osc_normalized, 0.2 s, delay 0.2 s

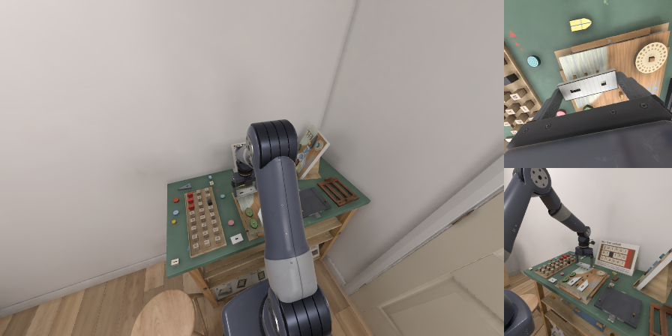R 555 -44 71, 0 0 -100, 7 -100 0, 104. Base. Camera 21 124 702, 71 -26 -65, -35 -94 0

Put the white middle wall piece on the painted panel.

[-0.076, -0.041, -0.004, 0.010, 0.010, 0.222, -0.70, 0.000, 0.000, 0.000]
